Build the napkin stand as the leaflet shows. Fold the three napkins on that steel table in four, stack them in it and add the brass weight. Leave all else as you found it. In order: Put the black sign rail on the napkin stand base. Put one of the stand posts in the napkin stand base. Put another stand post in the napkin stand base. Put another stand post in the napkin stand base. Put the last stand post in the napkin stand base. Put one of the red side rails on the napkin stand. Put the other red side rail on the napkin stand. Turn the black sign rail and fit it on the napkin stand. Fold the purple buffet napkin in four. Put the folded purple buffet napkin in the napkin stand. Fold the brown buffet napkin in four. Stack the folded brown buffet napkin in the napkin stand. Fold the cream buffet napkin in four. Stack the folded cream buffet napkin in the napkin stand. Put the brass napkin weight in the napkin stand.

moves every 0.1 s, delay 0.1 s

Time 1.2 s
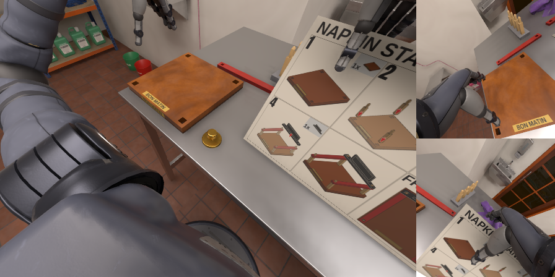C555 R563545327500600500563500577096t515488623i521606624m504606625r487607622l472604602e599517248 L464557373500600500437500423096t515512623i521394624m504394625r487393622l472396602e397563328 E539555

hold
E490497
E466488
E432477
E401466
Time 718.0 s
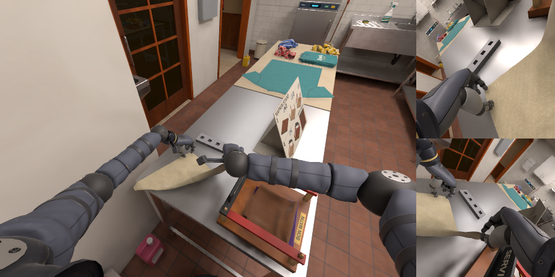C545 R517644356501599517508483598000t516541624i517555625m507545563r490543556l478541551e589586292 L473674393503600502419504441016t515475625i515431625m506457574r490460566l479461559e420612309 E514545

hold
Lt500495500i500504500
hold
Lt500495500i500505500
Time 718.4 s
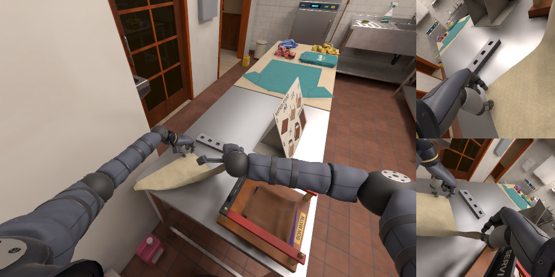C545 R517644356501599517508483598000t516541624i517555625m507545563r490543556l478541551e589586292 L473674394503600502419504441013t515473624i515433625m506457574r490460566l479461559e420612309 E514545

Lt500496500i500505500
Lt500496500i500505500
Lt500496500i500505500
Lt500496500i500505500
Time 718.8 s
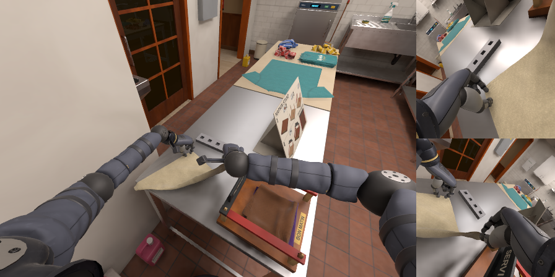C545 R517644356501599517508483598000t516541624i517555625m507545563r490543556l478541551e589586292 L473674394503600502419504441005t515468624i516438625m506456574r490460566l479461559e420612309 E514545

Lt500496500i501505500
Lt500496500i501505500
Lt500496500i501505500
Lt500496500i500505500
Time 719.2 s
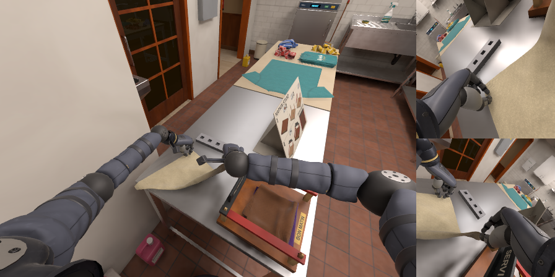C545 R517644356501599517508483598000t516541624i517555625m507545563r490543556l478541551e589586292 L473674394503600502419504441000t515462624i516444626m506456575r490460566l479461559e420612309 E514545

Lt500496500i501505499
Lt500496500i501506498
Lt500495500i501506498
Lt500494500i500504499
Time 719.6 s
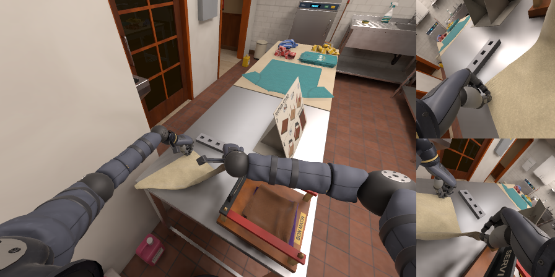C545 R517643356501599517508483598000t516541624i517555625m507545563r490543556l478541551e589586292 L473674394503600502419504441000t515460625i517448625m506456575r490460566l479461559e420612309 E514545

Lt500494499
Lt500494499i501505499
Lt501494498
Lt501488496i502512496m501500497r500500498l500499498
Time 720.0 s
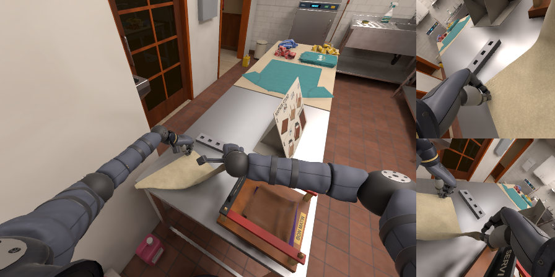C545 R517643356501599517508483598000t516541624i517555625m507545563r490543556l478541551e589586292 L473674394503600502419504441000t515458626i517447626m506456575r490460566l479461559e420612309 E514545

Lt502480493i503519492r500500497l501500497
Li503519492m500500497r500500497l501499497
Lt502480493m500500497r500500497l501499497
Lm500500497r500500497
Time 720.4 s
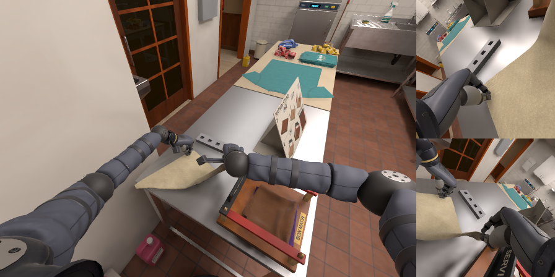C545 R517644356501599517508483598000t516541624i517555625m507545563r490543556l478541551e589586292 L473674394503600502419504441000t514457625i517448626m506456571r490460563l479460556e420612309 E514545

Lm500500497r500500497l500500498
Lm500500497r500500497l500500498
Lm500500497l500500498
Lm500500497r500499497l500499498
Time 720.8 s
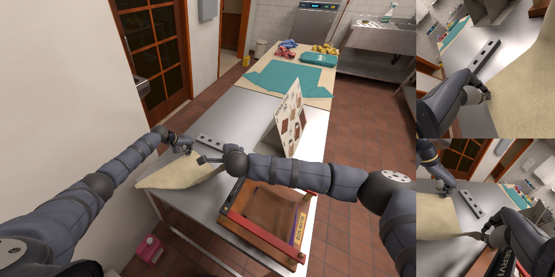C545 R517643356501599517508483598000t516541624i517555625m507545563r490543556l478541551e589586292 L473674394503600502419504441000t514456625i517448626m506456567r490460559l479460553e420612309 E514545

Lm500500497l500499498
Lm500500497
Lm500499498r500499499l500499499
hold
Lm500499499r499499499
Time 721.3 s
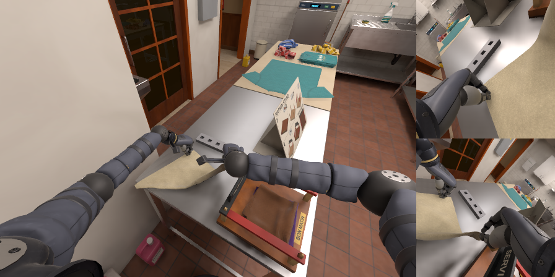C545 R517643356501599517508483598000t516541624i517555625m507545563r490543556l478541551e589586292 L473674394503600502419504441000t514456625i517448626m506456564r490459557l478459551e420612309 E514545

Lr499499499
hold
Lr500499500
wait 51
L500501500
L500499500t503488496i502512495m500501502r500501502l500501501
L500497500t502504499i499495500m500501506r500502504l501503503
L500495500t502513500i498483501m500501510r500502508l501502507
L500493500t501517499i498485499m500499507r500501505l501501505
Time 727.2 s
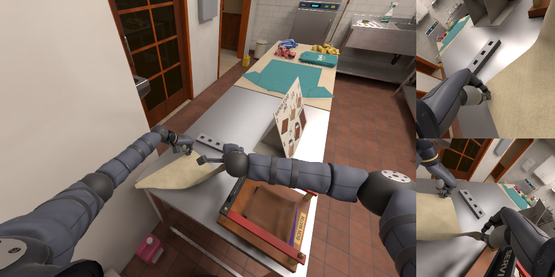C545 R517644356501599517508483598000t516541624i517555625m507545563r490543556l478541551e589586292 L473673394503600502419503441000t515457625i517446626m506456565r490458558l478459552e420612309 E514545

L500493500t500515499m500500502l500500503
L501495501t499508499m500500502r500500502l500500502
L502496502500501501500m500501503
L504497502499501501500m500500502r500500502l500500502
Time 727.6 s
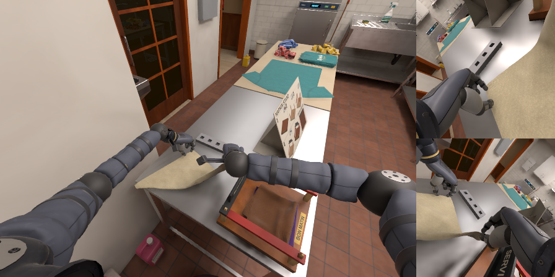C545 R517643356501599517508483598000t516541624i517555625m507545563r490543556l478541551e589586292 L473671394503600502419503441014t515473624i516432625m506456571r490459563l478461557e419611309 E514545

L504497502499500501500m500500501r500500502
L503497502
L503497502500500501500
L504497503499500501500l501500500
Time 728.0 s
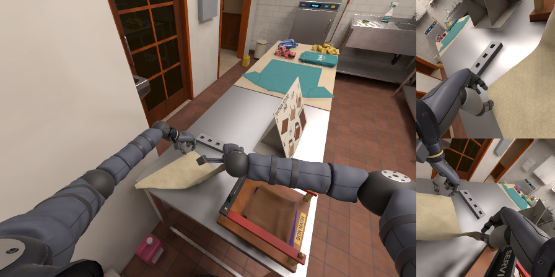C545 R517644356501599517508483598000t516541624i517555625m507545563r490543556l478541551e589586292 L474669395502600501419502442016t515475624i515431625m506456574r490459566l478461559e421610311 E514545

L504497503
L503498502
L502499501500500501500
hold
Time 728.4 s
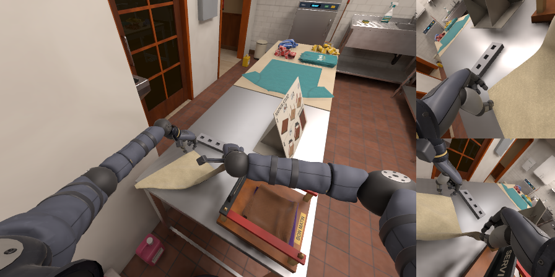C545 R517644356501599517508483598000t516541624i517555625m507545563r490543556l478541551e589586292 L476669396501600500419501441016t515475624i515431625m506456574r490459566l479461559e423609312 E514545

hold
hold
L500501500
L499503499499500501500
L499506499
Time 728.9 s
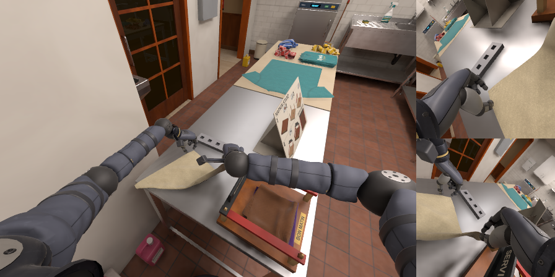C545 R517644356501599517508483598000t516541624i517555625m507545563r490543556l478541551e589586292 L476668396500600500419500441016t515475624i515431625m506456574r490459566l479461559e423609313 E514545

L499507499499500501500
L500508499
L500507500
L500506500
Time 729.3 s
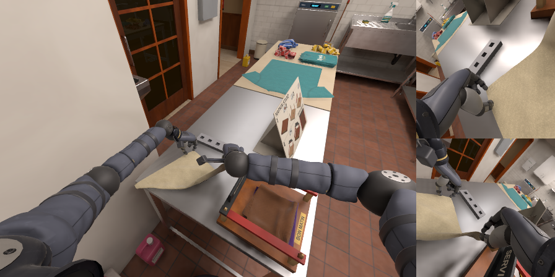C545 R517644356501599517508483598000t516541624i517555625m507545563r490543556l478541551e589586292 L475671396498600499419498441016t515475624i515431625m506456574r490459566l479461559e425610313 E514545

L500505500
L500505500
L500504500
hold
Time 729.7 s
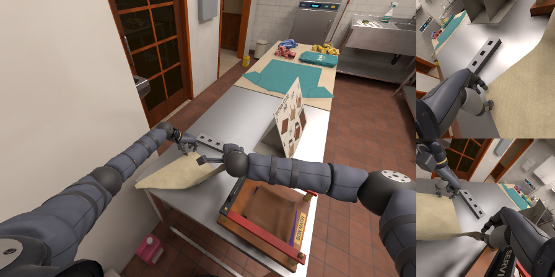C545 R517644356501599517508483598000t516541624i517555625m507545563r490543556l478541551e589586292 L476674396498600499419498442016t515475624i515431625m506456574r490459566l479461559e426610313 E514545

hold
Lt501494499i501505499m500500499r500500499l500500499
Lt501489498i501510498m500500497r500500497l500500497
Lt501486497i501513497
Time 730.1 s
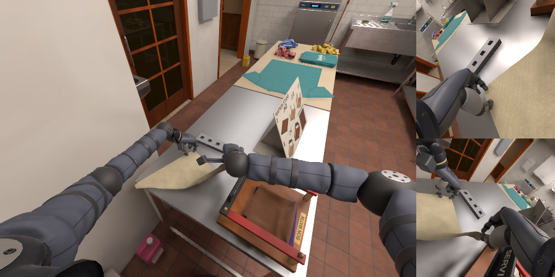C545 R517644356501599517508483598000t516541624i517555625m507545563r490543556l478541551e589586292 L476674396499600499419498442011t515472623i516434624m506456573r490459566l479461559e426610313 E514545

Lt501489497i501510497m500500497r500500497l501500497
Lt501492498i501507498m500500497r500500497l501499498
Lt500495499i500505499m500500497l501499498
Lt500495499m500500497r500500497l500500498
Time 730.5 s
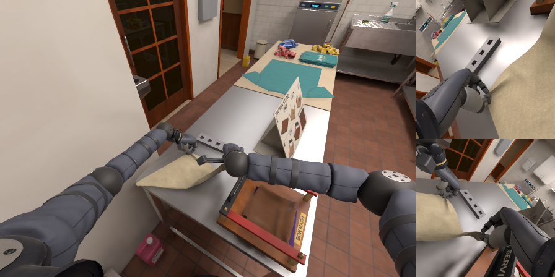C545 R517644356501599517508483598000t516541624i517555625m507545563r490543556l478541551e589586292 L475675396498600499419498441000t516460621i517445622m507456569r490460562l479460555e426610313 E514545

Li500505499m500500497l500500498
Lt501493498i501506498m500500497r500499497l500500498
Li501507498m500500497r500499497l500499498
Lm500500497
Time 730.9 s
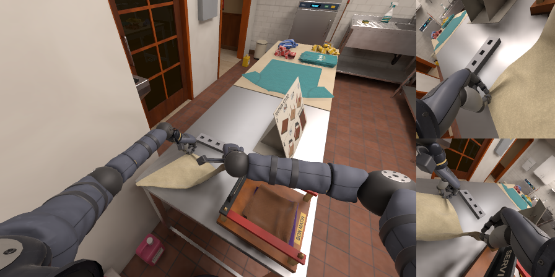C545 R517644356501599517508483598000t516541624i517555625m507545563r490543556l478541551e589586292 L475674396498600499419498441000t516460622i517446623m507456566r490459559l479460553e426610313 E514545

Lt500492498m500499498r500499498l500499499
Li501508498l500499499
Lr499499499
Lt501491497r499499499
Lt501489497i502509497
hold
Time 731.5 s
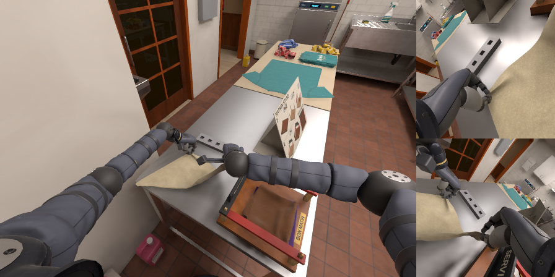C545 R517644356501599517508483598000t516541624i517555625m507545563r490543556l478541551e589586292 L476674396498600499419498441000t516461623i517446624m507455563r490458556l478458551e426610313 E514545

Lt501489496i502510496
Lt500489496i501511496
hold
L500499500
R500499500 L500497500t501488496
R500497500 L500494500
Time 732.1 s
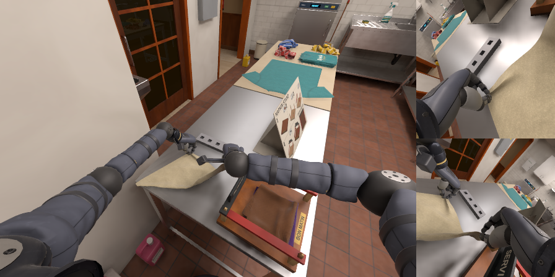C545 R517644356501599517508483598000t516541624i517555625m507545563r490543556l478541551e589586292 L475674396498600499419498442000t516460623i516446624m507455563r490457556l478458551e426610313 E514545

R500496500 L499491500
R500496500e500495502 L499488500i502512495
R500496500 L499488500500499500500
R500495499 L498487501
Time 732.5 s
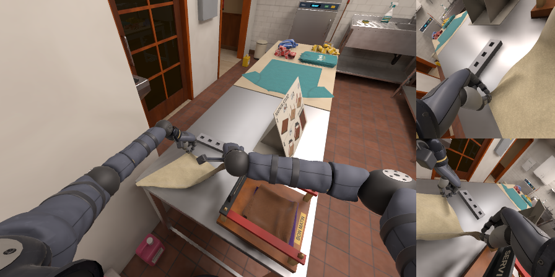C545 R517642356501599517508483598000t516541624i517555625m507545563r490543556l478541551e589585292 L475671396498600499419498441000t516460623i516446624m507455563r490457556l478458551e424609313 E514545

R500493499 L496484501500498500500
R499490500500500501500 L494480502501498499500
R499489500 L492478501501498499500
R499488499499500501500 L490477501500497499500
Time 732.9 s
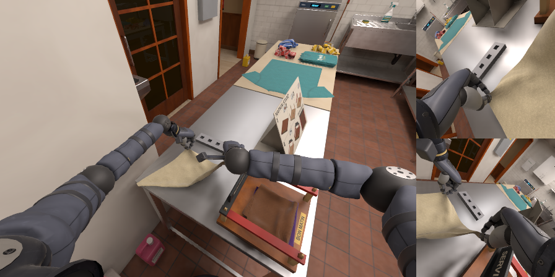C545 R517639356501599517508483598000t516541624i517555625m507545563r490543556l478541551e589583292 L474664396499600499420499439000t516460623i516446624m507455563r490457556l478458551e420608313 E514545

R499488499499500501500 L490477501
R499488499499499502500 L490477501500498500500
R498488499 L490476500500497500500
R497486497e501491502 L488474498500497499500e483490498
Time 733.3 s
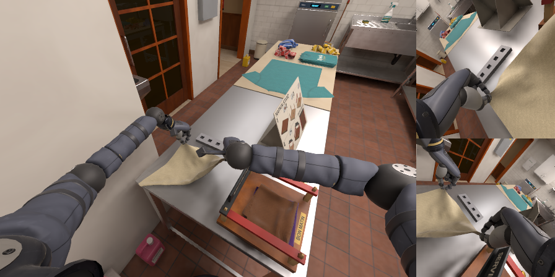C545 R517634355499599516508484598000t516541624i517555625m507545563r490543556l478541551e591581292 L469654397500600499423499437000t516460623i516446624m507455563r490457556l478458551e415605312 E514545

R496482495499500501500e500489503 L487472496
R495480495499499502500e502489502 L485470495500499498500
R495480494499499502500 L485470494500498498500
R496479494499499501500 L485470494
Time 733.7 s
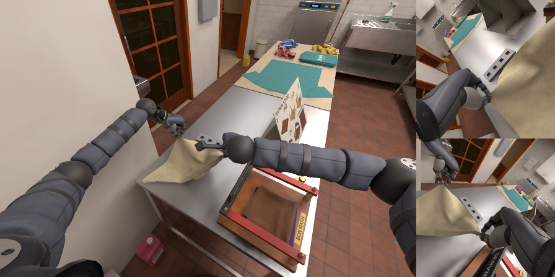C545 R515627354496599515507485599000t516541624i517555625m507545563r490543556l478541551e591577293 L464642395501600500425501434000t516460623i516446624m507455563r490457556l478458551e408601312 E514545

R496480494498499501500 L486470493500499499500
R495480494 L485470493500498498500
R495480494499500501500 L485471493
R494480493498499502500 L485470494499499499500
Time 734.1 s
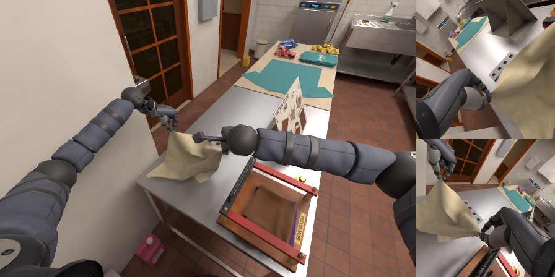C545 R513618351495599513506487599000t516541624i517555625m507545563r490543556l478541551e591573294 L457629393504600500427503432000t516460623i516446624m507455563r490457556l478458551e400597309 E514545

R495480493e500488502 L486470494499498499500
R495480493499499501500e500488502 L485470493500498498500
R494481492499499502500e498491502 L485470491
R493482491498499502500e498491502 L484472490500499499500
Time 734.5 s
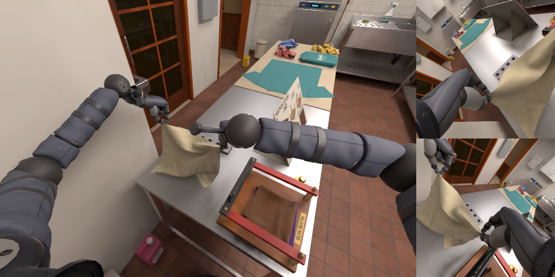C545 R511610349493599511506489599000t516541624i517555625m507545563r490543556l478541551e591569295 L452617390505600500428503430000t516460623i516446624m507455563r490457556l478458551e395592308 E514545

R493483489 L484473488500498499500
R491482487499499501500 L483475485499498498500
R489481483 L483478482
R488482480499499501500 L483480479500500499500
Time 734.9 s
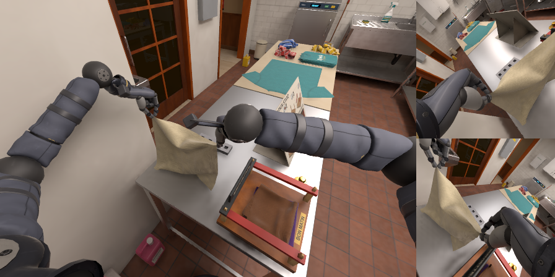C545 R507602343490599509504491600000t516541624i517555625m507545563r490543556l478541551e590565296 L444604385508600500430505429000t516460623i516446624m507455563r490457556l478458551e388588304 E514545

R486484477499499501500 L482482476500500499500
R485486476 L482483475500499499500
R485487476499499501500e488489505 L483485475500499498500
R485487476 L483485475
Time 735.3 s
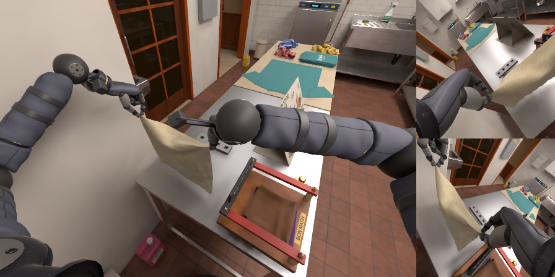C545 R501595334488599508503492600000t516541624i517555625m507545563r490543556l478541551e586562298 L436596375509600501431507428000t516460623i516446624m507455563r490457556l478458551e379582296 E514545

R486486476499499501500 L482485475499499499500
R487487477e488480504 L483486476499499499500e478467469
R488489480499499500500e490475502 L485487479e480455467
R489490481499499500500e490476501 L488487481500500499500e484437466
